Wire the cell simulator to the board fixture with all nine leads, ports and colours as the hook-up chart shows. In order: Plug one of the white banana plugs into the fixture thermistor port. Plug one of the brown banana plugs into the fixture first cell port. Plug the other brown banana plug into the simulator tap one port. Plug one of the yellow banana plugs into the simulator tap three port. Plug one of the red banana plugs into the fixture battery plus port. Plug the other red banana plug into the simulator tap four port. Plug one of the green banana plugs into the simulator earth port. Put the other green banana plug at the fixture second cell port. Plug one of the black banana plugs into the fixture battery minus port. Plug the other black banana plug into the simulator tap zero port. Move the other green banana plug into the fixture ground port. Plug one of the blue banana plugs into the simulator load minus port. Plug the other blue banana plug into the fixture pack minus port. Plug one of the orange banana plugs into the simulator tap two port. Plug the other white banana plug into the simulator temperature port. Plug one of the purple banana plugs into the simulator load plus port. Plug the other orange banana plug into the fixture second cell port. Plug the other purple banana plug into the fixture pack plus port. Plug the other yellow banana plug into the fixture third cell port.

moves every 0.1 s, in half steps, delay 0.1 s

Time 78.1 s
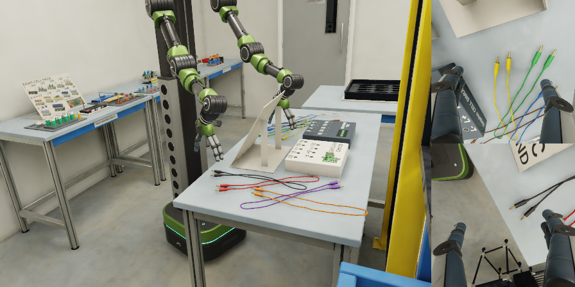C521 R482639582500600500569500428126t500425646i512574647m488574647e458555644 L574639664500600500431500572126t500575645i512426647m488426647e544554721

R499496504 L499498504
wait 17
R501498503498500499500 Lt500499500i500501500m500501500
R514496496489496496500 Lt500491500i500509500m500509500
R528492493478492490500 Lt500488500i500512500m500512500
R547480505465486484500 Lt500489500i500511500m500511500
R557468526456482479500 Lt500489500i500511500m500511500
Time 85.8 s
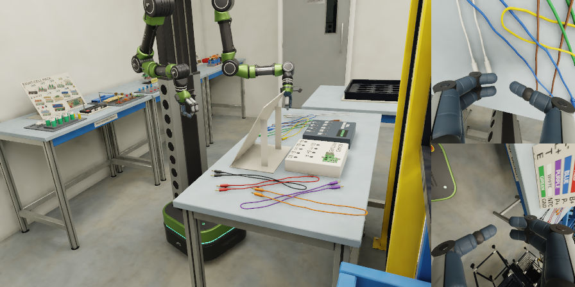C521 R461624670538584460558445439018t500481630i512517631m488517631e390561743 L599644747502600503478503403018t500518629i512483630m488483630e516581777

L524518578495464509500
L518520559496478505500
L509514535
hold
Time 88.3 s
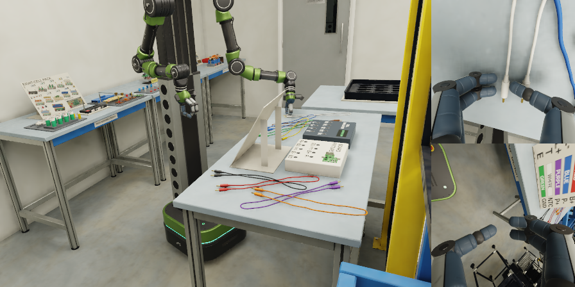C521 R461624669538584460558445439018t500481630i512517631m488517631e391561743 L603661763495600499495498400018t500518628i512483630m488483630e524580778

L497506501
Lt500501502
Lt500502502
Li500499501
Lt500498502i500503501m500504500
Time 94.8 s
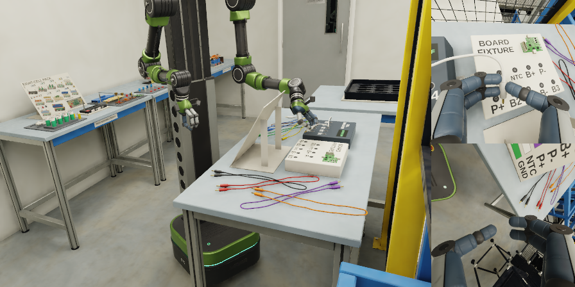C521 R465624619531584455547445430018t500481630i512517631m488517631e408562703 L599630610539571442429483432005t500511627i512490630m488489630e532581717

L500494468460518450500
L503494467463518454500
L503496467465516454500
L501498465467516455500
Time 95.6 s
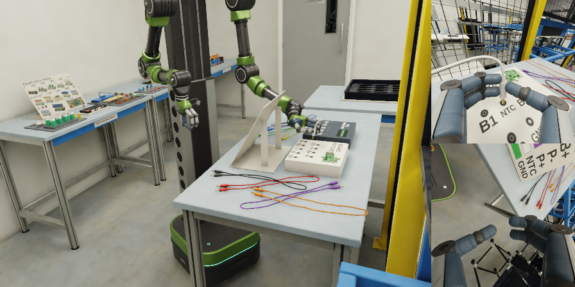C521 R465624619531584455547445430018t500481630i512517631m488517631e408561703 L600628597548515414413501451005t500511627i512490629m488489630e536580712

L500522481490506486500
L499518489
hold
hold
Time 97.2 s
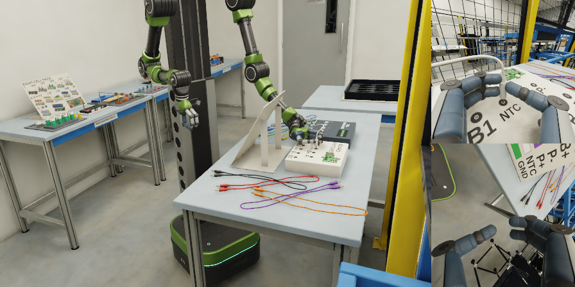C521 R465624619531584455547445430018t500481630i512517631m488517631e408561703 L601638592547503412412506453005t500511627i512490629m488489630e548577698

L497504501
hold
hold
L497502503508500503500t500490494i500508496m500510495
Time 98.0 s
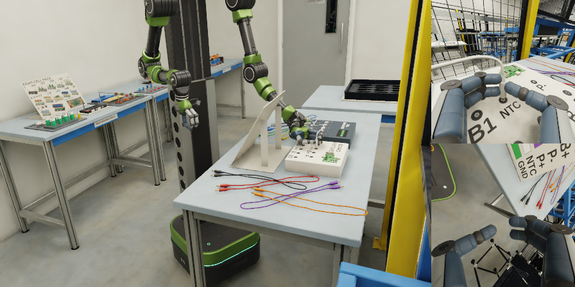C521 R465624619531584455547445430018t500481630i512517631m488517631e408561703 L601639592547509412412507454004t500510627i512490629m488490630e546578700

L499520504
L499520502
L499524504
hold
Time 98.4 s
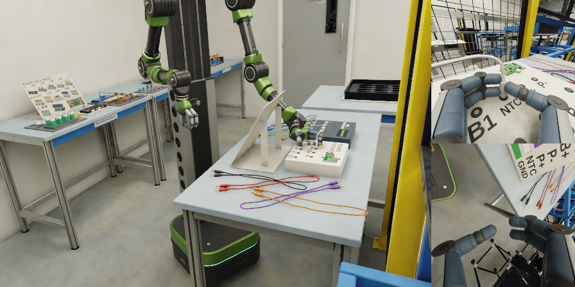C521 R465624619531584455547445430018t500481630i512517631m488517631e408561703 L601641592547510412412508454003t500510626i512490629m488490630e548577699

hold
hold
hold
L499506502
L499502502
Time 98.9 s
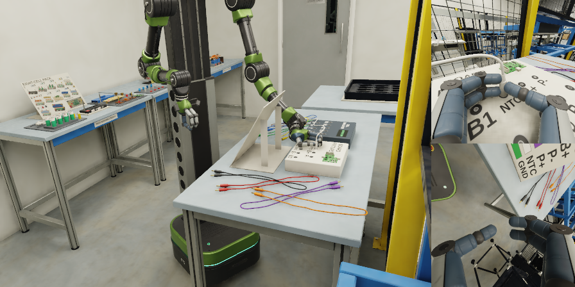C521 R465624619531584455547445431018t500481630i512517631m488517631e408561703 L601642593547510412412508454003t500510626i512490630m488490630e549577698

L499498502
L499496502500500500500
hold
L499496502
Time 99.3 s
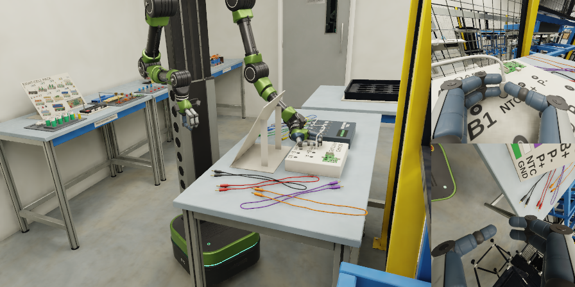C521 R465624619531584455547445430018t500481630i512517631m488517631e408562703 L601641593547511412412508454003t500510626i512490630m488490630e547578699

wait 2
L499500502t500491495i500508496m500509495
L499502502t500497499i500503499m500503499
Lt500501500i500499500m500499500
L498500506t500502500i500498500m500498500
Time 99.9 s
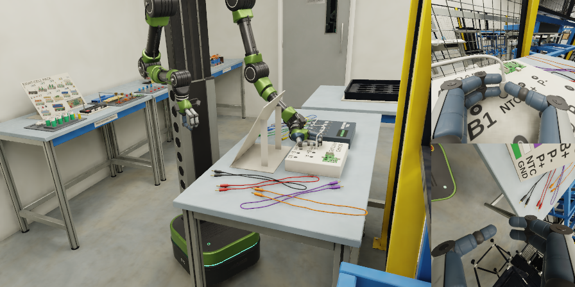C521 R465624619531584455547445430018t500481630i512517631m488517631e408561703 L601641593547510412412508454004t500511627i512489630m488490630e548577699

L492488518t500503499i500497499m500497499
L484472535499500497500t500504499i500496499m500496499
L484440547501502485500t500507501i500493500m500492500
L493412552502506469500t500506503i500494501
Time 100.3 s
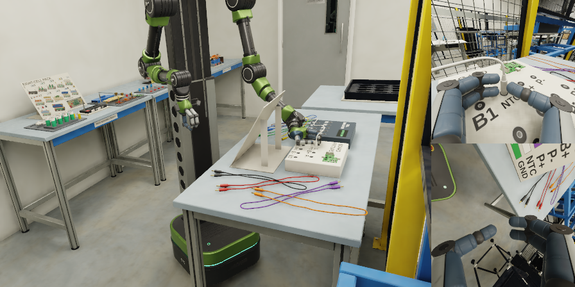C521 R465624618530584455547446430018t500481630i512517631m488517631e408562703 L600639596547510412412508454011t500515626i512486629m488486630e544579703

L507398559503510453500
L520400566505512441500t500502502
L531412572507514435500
L536422575509514431500
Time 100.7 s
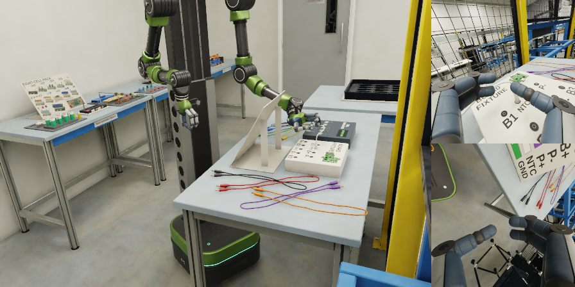C521 R465624619531584455547445430018t500481630i512517631m488517631e408562703 L601622606543500410415534460022t500520629i512481630m488481630e534581715

L541434579509516429500t500501500
L542444582512518428500
L544454582514520429500
L543460584516520429500
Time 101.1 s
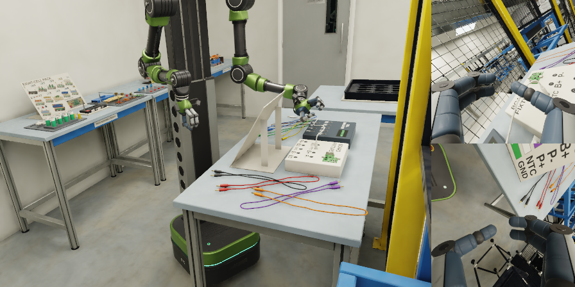C521 R465624619531584455547445430018t500481630i512517631m488517631e408561703 L607611620531491405434569471023t500520629i512481630m488480630e529581719

L545466585516522427500
L545472585518524428500
L548478584522526429500
L548484584524528430500
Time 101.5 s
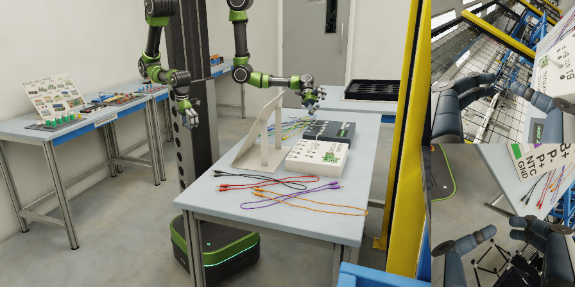C521 R465624619531584455547445430018t500481630i512517631m488517631e408561703 L615605635514491401466593487023t500521629i512481630m488480630e531581718

L548488584528530431500
L545494585529530432500
L546498583533532433500
L546502583535532436500
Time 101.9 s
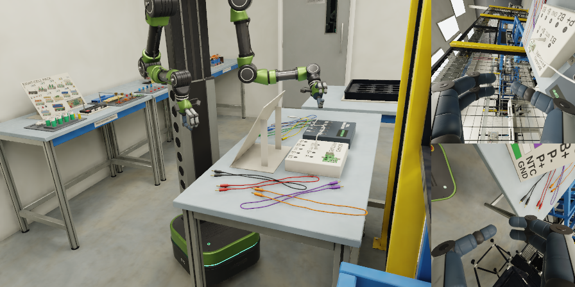C521 R465624619531584455547445430018t500481630i512517631m488517631e408561703 L622604650496506400506600506023t500521629i512481630m488480630e537581716

L544506582538534439500
L544510582541534442500
L544516582544534445500
L544522581547534448500
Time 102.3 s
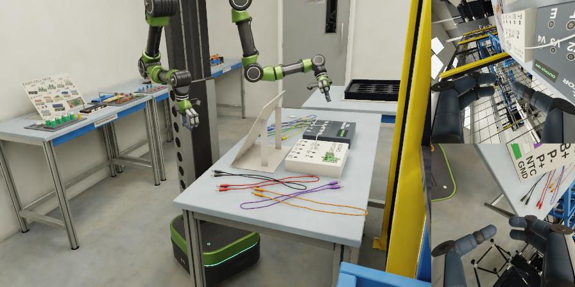C521 R465624619531584455547445430018t500481630i512517631m488517631e408561703 L630606664483532407544587522023t500521629i512481630m488480630e545580717

L543528580550534452500
L541534579551534454500
L541542577555534457500
L540550575555534462500
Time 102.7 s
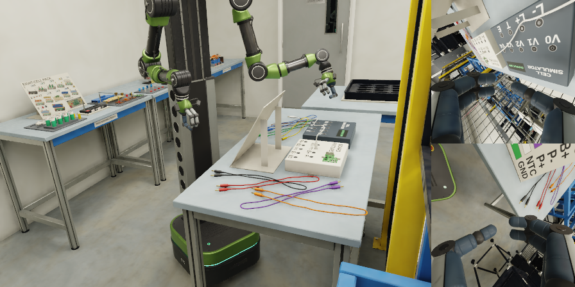C521 R465624619530584455547445430018t500481630i512517631m488517631e408561703 L637612679479563425571562532023t500521629i512481630m488480630e550579717

L539560572558532467500
L536570569558530471500
L533582564559528476500
L531594559558526478500
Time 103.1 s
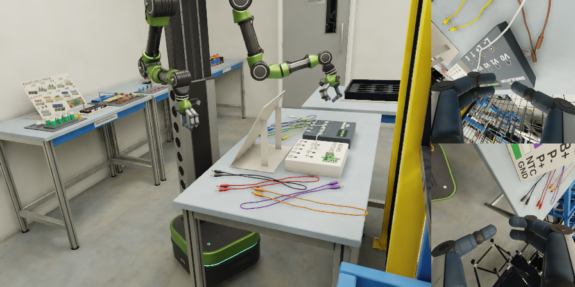C521 R465624619530584455547445430018t500481630i512517631m488517631e408561703 L644623692482588455588535533023t500521629i512481630m488480630e553578716

L524600546553522482500
L516598535544518488500
L508586520530512491500
L503568510519508494500
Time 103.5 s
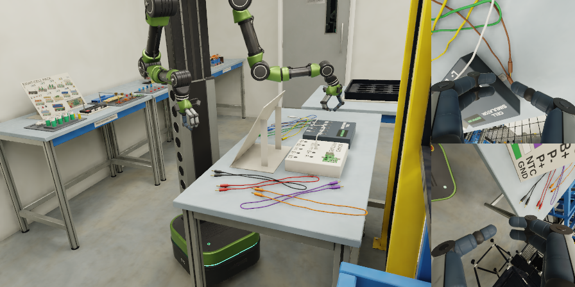C521 R465624619530584455547445430018t500481630i512517631m488517631e408561703 L649640701487598485594517529023t500521629i512481630m488480630e554578715

L501542503
hold
hold
hold
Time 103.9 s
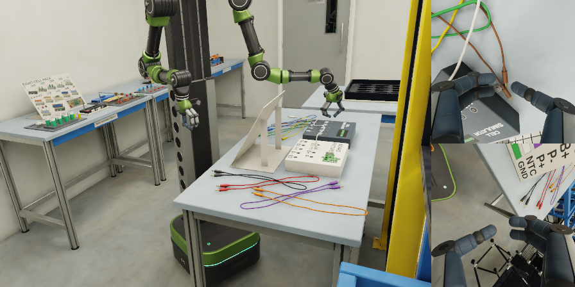C521 R465624619530584455547445430018t500481630i512517631m488517631e408561703 L650647702488599491595514528023t500521629i512481630m488480630e555578714

L497524495502506494500t500501500i500499500m500499500
L499546491502512488500
L498558489503516484500
L498550489503514484500
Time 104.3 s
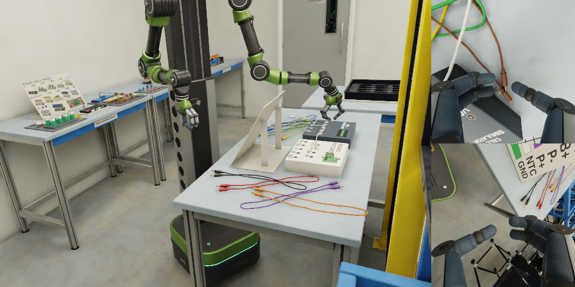C521 R465624619530584455547445430018t500481630i512517631m488517631e408562703 L650652701492599493597510524024t500521629i512480630m488480630e554578714

L498540493502510488500
L497532497
L498526499
L497520501
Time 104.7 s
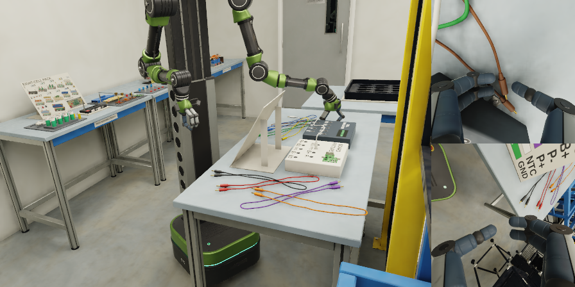C521 R465624619530584455547445430018t500481630i512517631m488517631e408561703 L650660700497600494598504518025t500522629i512480630m488480630e552578714

L500512500
Lt500501502
Lm500501501
Lt500502502
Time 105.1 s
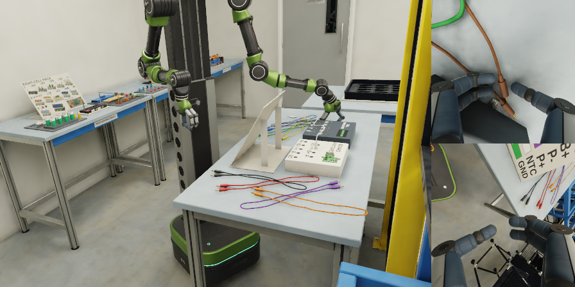C521 R465624619531584455547445430018t500481630i512517631m488517631e408561703 L650660700498600494598503518024t500520628i512480630m488479630e553578714

Lt500502502
L496510501
Lt500503503m500502502
Lt500498502i500504500m500504501
Lt500497501i500505500m500505500
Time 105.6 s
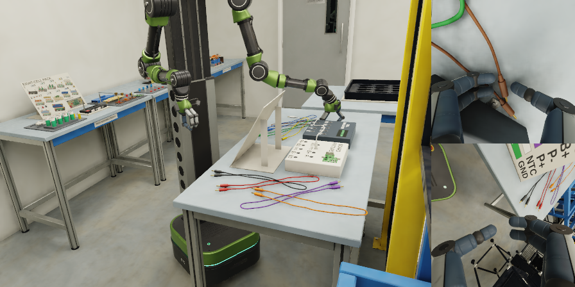C521 R465624619531584455547445430018t500481630i512517631m488517631e408561703 L650660700499600494598502518024t500520628i512480630m488479630e553578714

Lt500496501i500505500m500500501
Lt500496501i500505500m500499500
Lt500496501i500505500
Lt500496501i500505500
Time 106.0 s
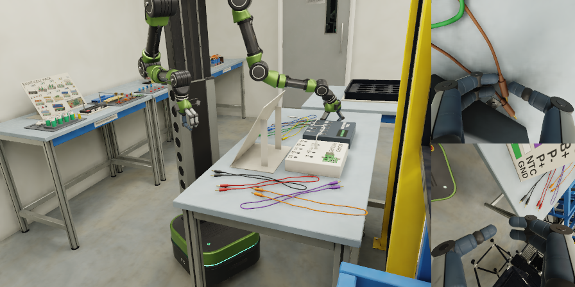C521 R465624619531584455547445430018t500481630i512517631m488517631e408561703 L650660700499600494598502518016t500516629i512485631m488481630e553578714

Lt500496501i500501500m500499501
Lt500499500i500502499m500501500
Lt500496498i500504498m500505499
Lt500494496i500507496m500507498
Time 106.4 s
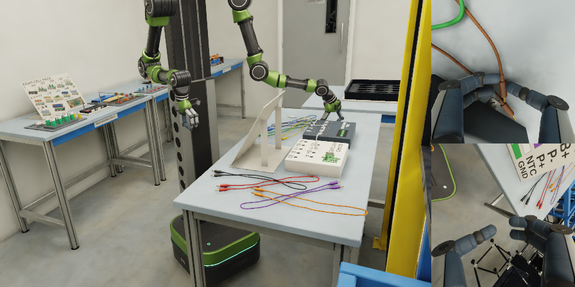C521 R465624619531584455547445430018t500481630i512517631m488517631e408561703 L650660700499600494598502518011t500512628i512487631m488480630e553578714

Lt500493496i500507496m500507498
Li500507497m500505499
hold
hold
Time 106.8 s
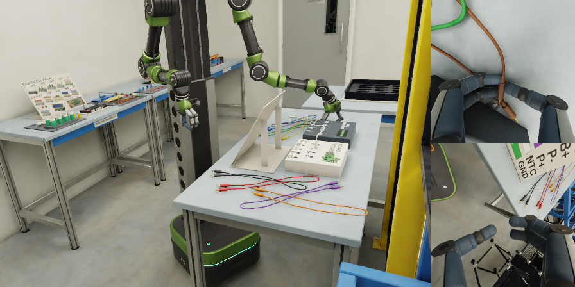C521 R465624619531584455547445430018t500481630i512517631m488517631e408562703 L650661700498600494598503518006t500510626i512489629m488485628e553578714

L490482503m500503500
L478454501
L451424494t500496499i500506498m500502500
L424404481t500498499i500505498m500501500
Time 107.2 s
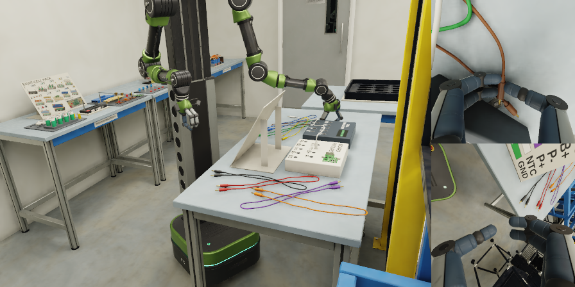C521 R465624619530584455547445430018t500481630i512517631m488517631e408562703 L649658700498600494598503518005t500510626i512489630m488486628e550579714

L400404460t500497499m500502500
L388408437t500496498i500506497
L387418415t500495497i500507497m500503499
L394426401
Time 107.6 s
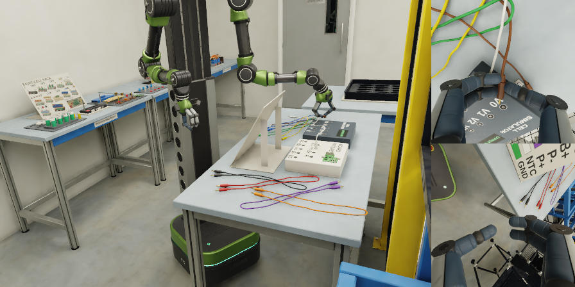C521 R465624619530584455547445430018t500481630i512517631m488517631e408562703 L634643694498600494598503518006t500510627i512489630m488486629e535581716

L403436389t500494497m500504498
L411442383497498503500i500507496
L422452387480490508500
L435460398464482513500
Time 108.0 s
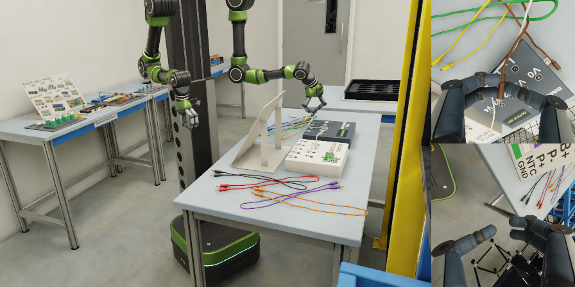C521 R465624619530584455547445430018t500481630i512517631m488517631e408562703 L617631676499600494598502518005t500510627i512490631m488486629e527581720

L451468414445472519500
L462474426435466524500
L471482437428462531500
L474486445429460535500
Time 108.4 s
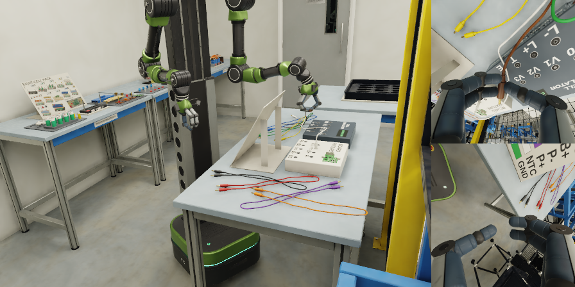C521 R465624619531584455547445430018t500481630i512517631m488517631e408562703 L607625660493594467594517529005t500510627i512490631m488486629e525580722

L479488449432460538500t500495498m500503499
L481490451435460541500t500496499i500506498m500502500
L483492452436460546500
L483494452439458549500m500502499
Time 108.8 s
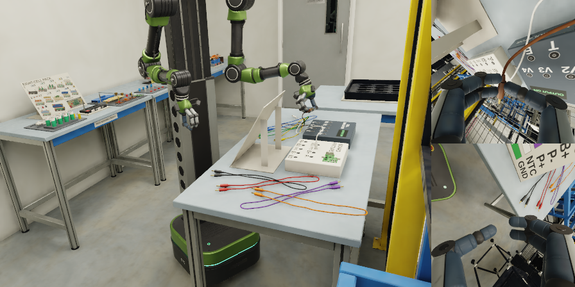C521 R465624619531584455547445430018t500481630i512517631m488517631e408561703 L603622649487570430578550536005t500510628i512490631m488486629e521580723

L484494452442458552500t500495497i500506496m500503498
L486496453446460553500t500496497
L488498454448462559500i500505497m500502499
L488498454452464562500t500496499i500506497m500502500
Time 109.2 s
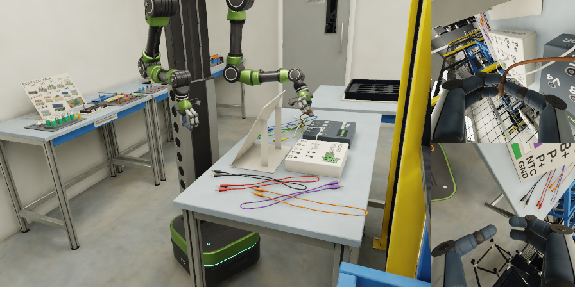C521 R465624619531584455547445430018t500481630i512517631m488517631e408561703 L601620640491538408549582529004t500509627i512490631m488487629e519580723

L489498452453464564500
L490500450457466566500t500496499
L490500450458466568500t500496498i500507496m500503499
L492500449462468569500t500495497i500508495m500504498
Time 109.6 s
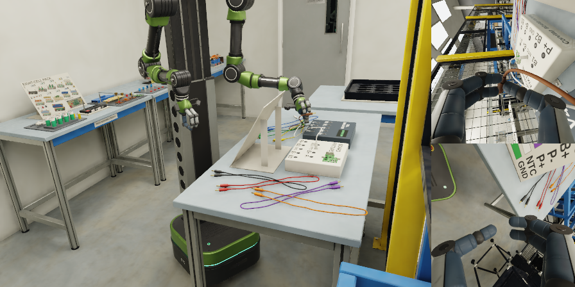C521 R465624619531584455547445430018t500481630i512517631m488517631e408561703 L599620631504508400510599509003t500508628i512490631m488487630e520580723

L494502449463470572500
L496502448466472575500t500494497m500504498
L497504446468474576500t500494497
L500506445470476576500i500509495
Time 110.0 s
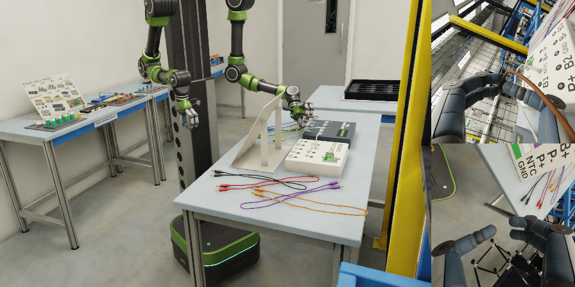C521 R465624619531584455547445430018t500481630i512517631m488517631e408561703 L599619622523491403468593484002t500508627i512490631m488487630e523580723

L502510444471480579500
L509514444471482579500
L513522443473484580500
L518530447476484578500t500497499i500506497m500502499
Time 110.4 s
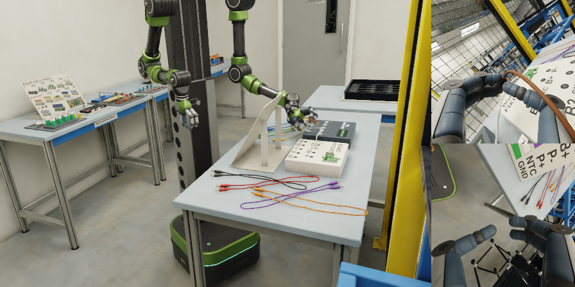C521 R465624619531584455547445430018t500481630i512517631m488517631e408561703 L600621613541490409434565462002t500508627i512490632m488487630e528581720

L522540455479488575500t500499501i500504498m500501500
L522546465482490566500
L518550479488494549500
L512546489492496531500t500497498i500506496m500501499
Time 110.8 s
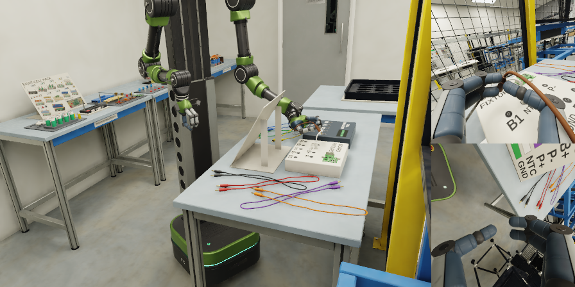C521 R465624619531584455547445430018t500481630i512517631m488517631e408561703 L604628604551498414417524450003t500509629i512490632m488487630e536581713

L506532496
L503514499498498506500t500496497i500507496m500502499
hold
Lt500495498i500508496m500502500
